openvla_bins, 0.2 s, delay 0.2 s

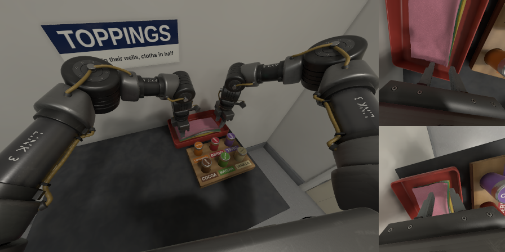R 169 -20 707, -4 60 80, 31 77 -56, 38. L -42 30 658, -4 60 80, 32 77 -56, 36. Base. Head -9 46. Camera 570, 0 -70 -72

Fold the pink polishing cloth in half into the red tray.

133 112 111 124 129 127 124 120 116 108 124 129 127 124 128 128 128 128 128
